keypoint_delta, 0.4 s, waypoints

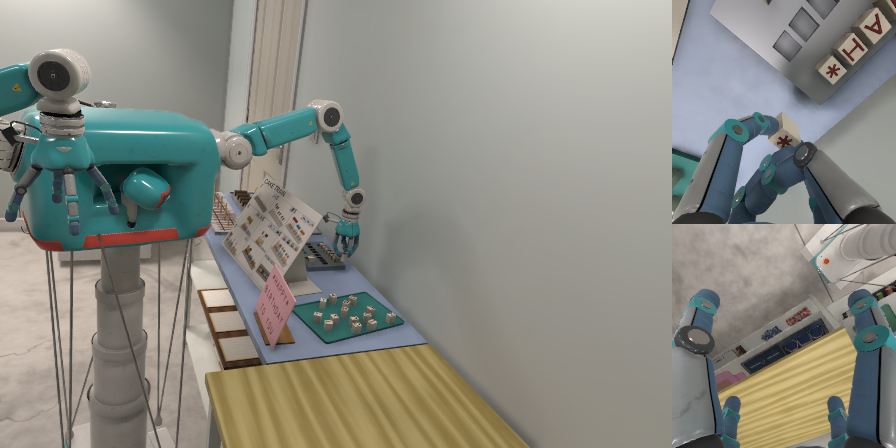R -388 317 763, 0 100 0, 81 0 58, 126, tips 0 -73 123, 72 0 123, 0 72 123, -72 0 123. L 133 679 1611, 1 100 1, -32 0 95, 0, tips 0 -24 79, 15 0 124, 0 5 96, -15 0 125. Base. Camera 759, 5 34 94, 99 -15 0

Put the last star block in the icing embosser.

R500500499501500501501500501 L454502613499499501499499501t500501506i487500494m500507489r513500494 B500500500
